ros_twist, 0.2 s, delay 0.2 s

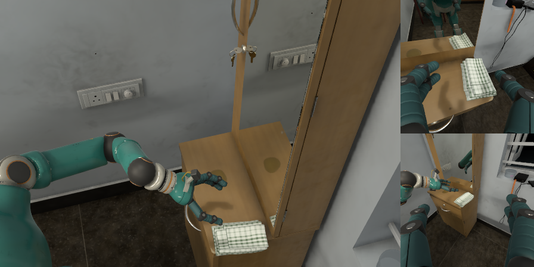R 425 -228 977, 78 53 -34, 56 -83 0, 126, tips 0 -75 146, 12 74 147, -12 74 147. L 651 53 802, 80 -30 -53, -34 -94 2, 95, tips 0 57 146, 12 -55 147, -12 -55 147. Camera 427 -601 2019, 15 58 -80, 97 -26 0

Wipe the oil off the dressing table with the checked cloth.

right_twist: {linear: {x: 0.000, y: 0.000, z: 0.000}, angular: {x: 0.00, y: 0.00, z: 0.00}}
right_gripper: {position: 0.126}
right_thumb: {thumb_x: 0.000, thumb_y: 0.000, thumb_z: 0.000}
right_index: {index_x: 0.000, index_y: 0.000, index_z: 0.000}
right_middle: {middle_x: 0.000, middle_y: 0.000, middle_z: 0.000}
left_twist: {linear: {x: 0.071, y: -0.075, z: -0.120}, angular: {x: 0.20, y: 0.10, z: 0.14}}
left_gripper: {position: 0.095}
left_thumb: {thumb_x: 0.000, thumb_y: 0.000, thumb_z: 0.000}
left_index: {index_x: 0.000, index_y: 0.000, index_z: 0.000}
left_middle: {middle_x: 0.000, middle_y: 0.000, middle_z: 0.000}
